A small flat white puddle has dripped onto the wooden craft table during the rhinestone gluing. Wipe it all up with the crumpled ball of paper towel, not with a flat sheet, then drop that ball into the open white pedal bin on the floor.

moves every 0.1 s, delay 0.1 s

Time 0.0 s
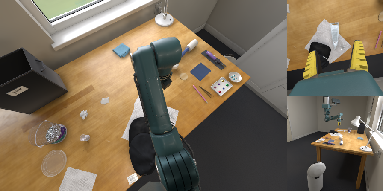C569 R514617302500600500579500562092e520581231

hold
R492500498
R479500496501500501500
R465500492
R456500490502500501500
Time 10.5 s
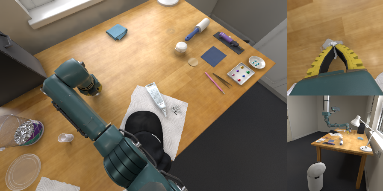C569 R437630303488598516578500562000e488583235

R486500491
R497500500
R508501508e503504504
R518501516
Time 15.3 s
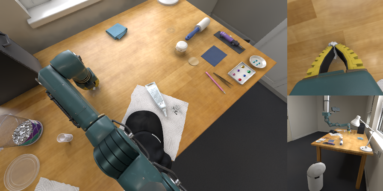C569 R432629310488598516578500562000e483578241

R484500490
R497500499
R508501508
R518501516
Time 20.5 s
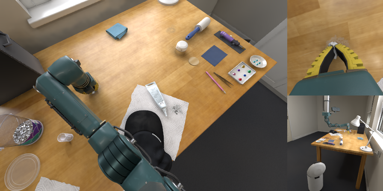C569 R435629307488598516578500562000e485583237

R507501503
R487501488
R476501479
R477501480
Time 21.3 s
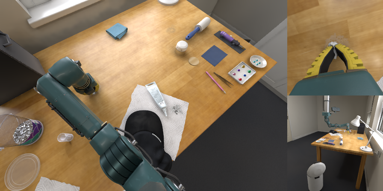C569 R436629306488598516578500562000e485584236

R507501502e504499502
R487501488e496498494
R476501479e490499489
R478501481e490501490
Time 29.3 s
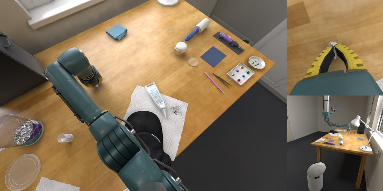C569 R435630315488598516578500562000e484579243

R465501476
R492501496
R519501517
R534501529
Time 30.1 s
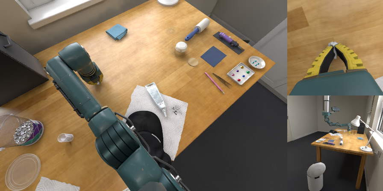C569 R438627319488598515578500562000e483577246

R524459502503500503500
R534458502504500503500
R534457502504500503500
R528464502503501502500
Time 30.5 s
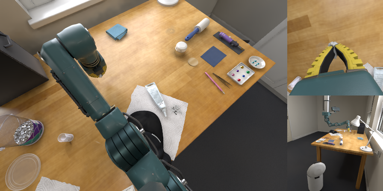C569 R449609320483596521578500562000e489577245

R521473502502500501500
R511486501
R504495500500500500500
Re501490498
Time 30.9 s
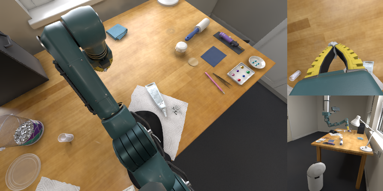C569 R456600320481595523578500562000e494577245

Re501490498
hold
R499501500
R495510498499500499500
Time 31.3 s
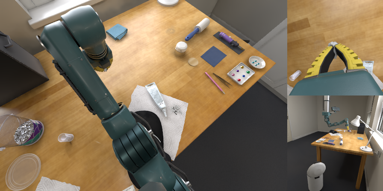C569 R456600320482596523578500562000e494575244

R491520495
R486531492498500498500
R483538490497500498500
R481541490497500498500
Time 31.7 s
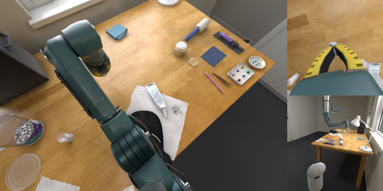C569 R452610318484597521578500562000e493578243

R482538491498500498500
R486531492498500499500
R490524494
R493520495500500500500
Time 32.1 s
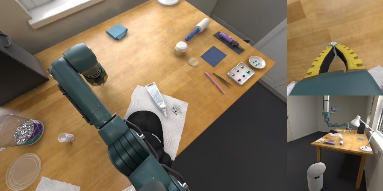C569 R445625314486598517578500562000e490583241

R492517494
R481510487
R469504479
R462501474
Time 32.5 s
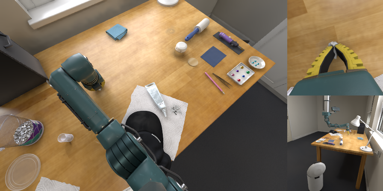C569 R439630310486597518578500562000e488586238

R466501476
R492501496
R520501518
R535501530
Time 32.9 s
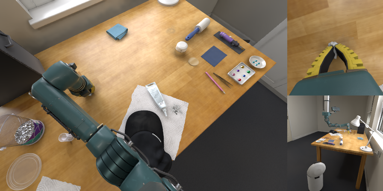C569 R430630304486598517578500562000e483584235

R533501528
R506501508
R479501487
R463501474
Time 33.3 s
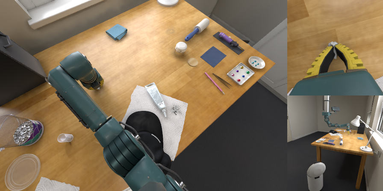C569 R437630311486598517578500562000e487584240

R466501476
R492501496
R519501518
R535501530
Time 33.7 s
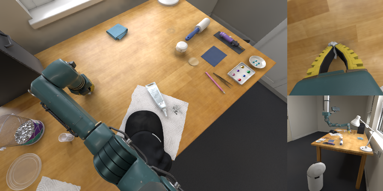C569 R429630306486598517578500562000e482583237

R533501528
R508501508
R482501489
R467501478
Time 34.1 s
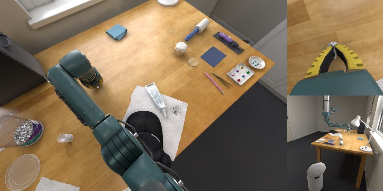C569 R436630313486598517578500562000e485582241

R469501479
R492501497
R517501516
R532501527
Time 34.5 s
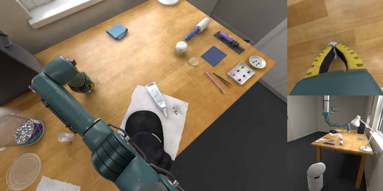C569 R429630309486598517578500562000e481581239

R530501525
R506501507
R482501489
R468501478
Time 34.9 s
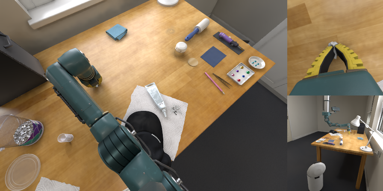C569 R435630315486598517578500562000e484581243

R469501479
R492501497
R517501516
R532501528
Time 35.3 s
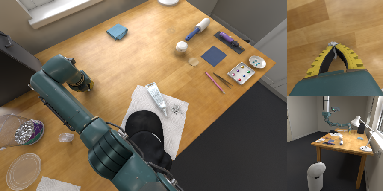C569 R428630310486598517578500562000e480579240

R530501526
R506501507
R481501488
R467501477
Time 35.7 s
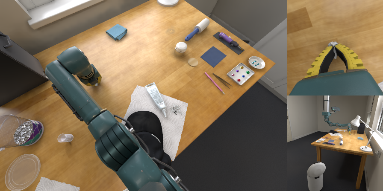C569 R434630317486598517578500562000e483578244

R469501479
R492501497
R516501516
R531501527
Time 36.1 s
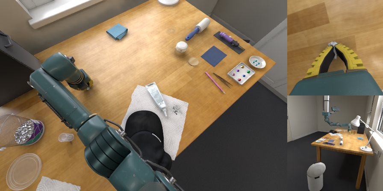C569 R427630312486598517578500562000e478577242

R532499527
R520491516
R509480506
R508470501501500501500
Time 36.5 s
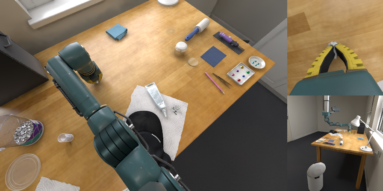C569 R436628321486598517578500562000e483576247

R516467500502500501500
R525466499502500501500
R528466498502500501500
R529466499502500502500
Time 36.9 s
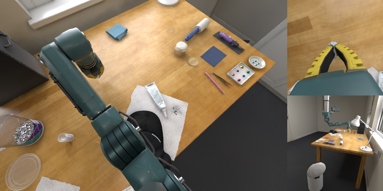C569 R444614321484597520578500562000e487576246

R528468499502500502500
R523473499502500501500
R516481499
R508490500500500500500
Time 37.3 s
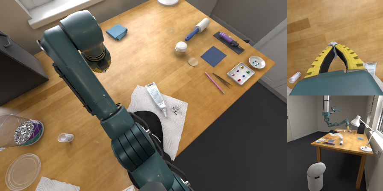C569 R455601320482595523578500562000e493577245

hold
R501500500
hold
hold
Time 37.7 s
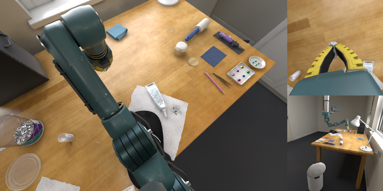C569 R456600320482595523578500562000e494576245

B500498500
B500494500
R500500500 B500488501
B500483501
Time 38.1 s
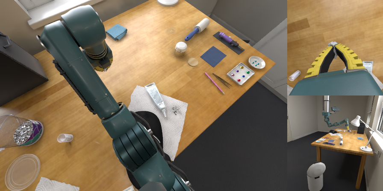C569 R456600320482596523578500562000e494576245

B500479501
B500474502
B500470502
B499466502
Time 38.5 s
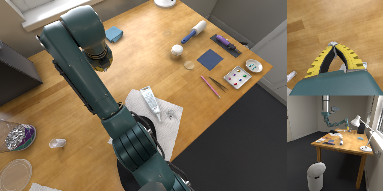C569 R456600320482596523578500562000e493576244

B499461502
B500457503
B500453503
B499450503
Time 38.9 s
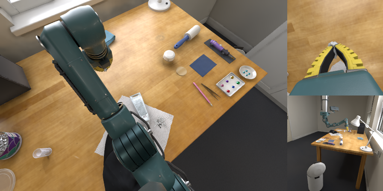C569 R456600320482596523578500562000e492577243

B499446503
B499443504
B498440504
B498437504
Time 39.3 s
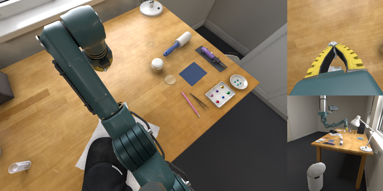C569 R456600320482595523578500562000e491577243

B499434504
B498432504
B497430504
B497428505
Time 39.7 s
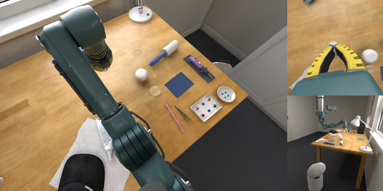C569 R456600320482595523578500562000e491577243

B497426505
B497425505
B497425505
B496424505
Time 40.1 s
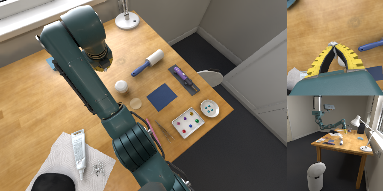C569 R456600320482596523578500562000e491576243

B495424504
B495424504
B496424505
B496424505
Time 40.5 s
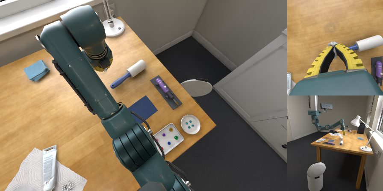C569 R456600320482596523578500562000e491576243

B495425505
B494427504
B494429504
B495430504
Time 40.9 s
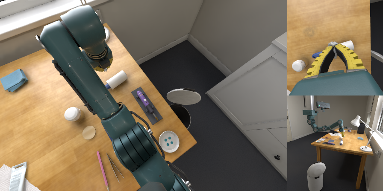C569 R456600320482596523578500562000e491576243

B495432505
B494435505
B494438504
B494440503
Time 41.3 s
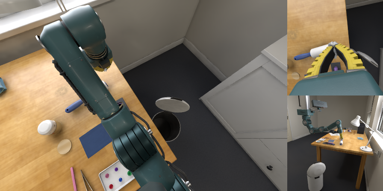C569 R456600320482596523578500562000e491576243

B495443503
B495446504
B495450503
B495454503
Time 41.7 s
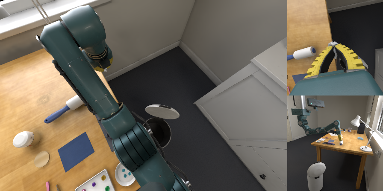C569 R456600320482595523578500562000e492577243

B495458503
B496462503
B497466502
B497471501
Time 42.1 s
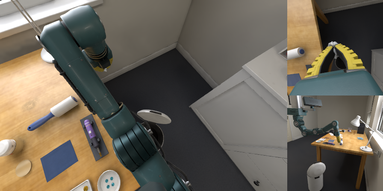C569 R456600320482596523578500562000e492576244

B497475501
B497479501
B498484501
B499489501
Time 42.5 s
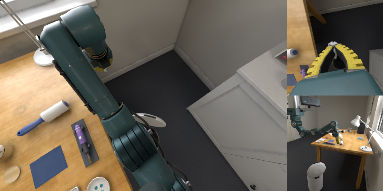C569 R456600320482596523578500562000e493576244

B499494501
hold
hold
hold
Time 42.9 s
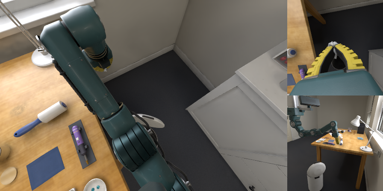C569 R456600320482596523578500562000e494576245

hold
hold
R506508490499500500500
R512517479498500500500
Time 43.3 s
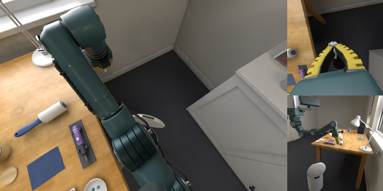C569 R456600320482595523578500562000e494577245

R518526468496500499500
R520530463495501499500
R522532460495501500500
R523533459495501500500
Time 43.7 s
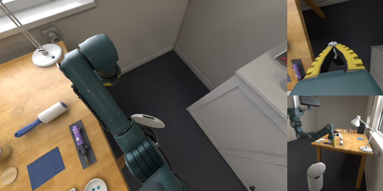C569 R464611306482597519579503561000e500588236

R523532460495500499500
R522532460495500499500
R522532460494501499500
R522533459494501499500
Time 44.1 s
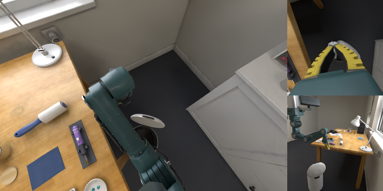C569 R474625289483598513579506561000e510601222

R522532460495500499500
R522533460494500499500
R521535462494501499500
R520537464494501499500
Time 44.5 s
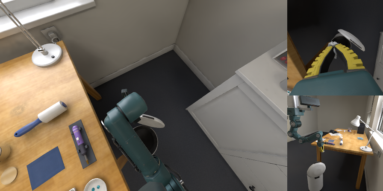C569 R484639272484599505580509559000e521609208

R518540467495500500500
R516541471495500500500
R513541476
R511540481
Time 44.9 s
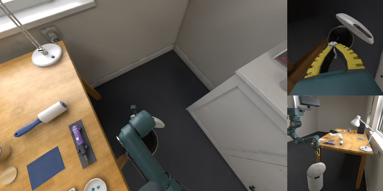C569 R491656259485599499580513558000e531613195

R509541484
R507542487
R506543490
R505544492
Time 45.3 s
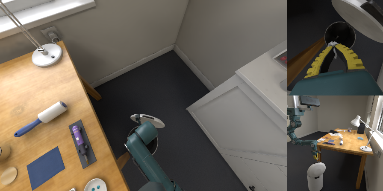C569 R495674252485599498580513558000e537615187

R504544493
R503544494
R503544495
R503544494
